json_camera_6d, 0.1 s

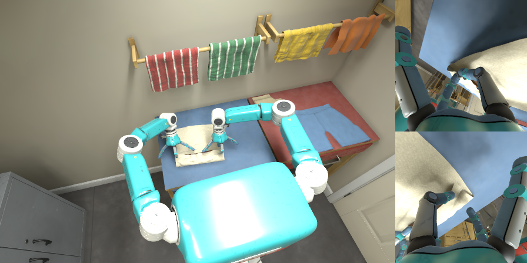R 123 93 1150, 11 75 65, 19 63 -76, 36, tips 0 -25 123, 96 0 109, 0 24 123, -92 0 112. L -116 132 1165, 16 91 39, -15 -36 92, 0, tips 0 3 120, 95 0 109, 0 -10 119, -97 0 107. Base. Camera 1868, -5 -56 -83
{"right": {"position": [0.123, 0.093, 1.150], "rotation": [0.976, -0.206, 0.070, 0.186, 0.628, -0.755], "gripper": 0.036, "thumb": [0.000, -0.025, 0.123], "index": [0.096, 0.000, 0.109], "middle": [0.000, 0.024, 0.123], "ring": [-0.092, 0.000, 0.112]}, "left": {"position": [-0.116, 0.132, 1.165], "rotation": [-0.974, 0.210, -0.079, -0.153, -0.362, 0.919], "gripper": 0.000, "thumb": [0.000, 0.003, 0.120], "index": [0.095, 0.000, 0.109], "middle": [0.000, -0.010, 0.119], "ring": [-0.097, 0.000, 0.107]}, "base": [0.000, 0.000, 0.000]}

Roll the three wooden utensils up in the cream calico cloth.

{"right": {"position": [0.120, 0.093, 1.150], "rotation": [0.974, -0.213, 0.074, 0.195, 0.626, -0.755], "gripper": 0.036, "thumb": [0.000, -0.025, 0.123], "index": [0.096, 0.000, 0.108], "middle": [0.000, 0.025, 0.123], "ring": [-0.096, 0.000, 0.108]}, "left": {"position": [-0.118, 0.133, 1.165], "rotation": [-0.972, 0.217, -0.084, -0.160, -0.360, 0.919], "gripper": 0.000, "thumb": [0.000, -0.007, 0.113], "index": [0.097, 0.000, 0.107], "middle": [0.000, -0.002, 0.115], "ring": [-0.096, 0.000, 0.108]}, "base": [0.000, 0.000, 0.000]}
